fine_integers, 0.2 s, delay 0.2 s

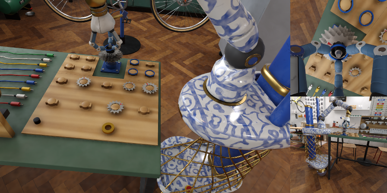R 479 -231 962, -18 -6 -98, 18 98 -9, 35, tips 0 -26 133, 22 12 132, -21 12 132. Base. Camera 460 484 1401, -15 -69 -71, -99 13 8
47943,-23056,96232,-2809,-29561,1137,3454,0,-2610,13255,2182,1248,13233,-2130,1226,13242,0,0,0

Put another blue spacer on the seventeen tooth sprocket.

47565,-23127,96144,-2857,-30018,916,1998,0,-2120,13023,1489,863,12889,-1441,841,12895,2,-1,0
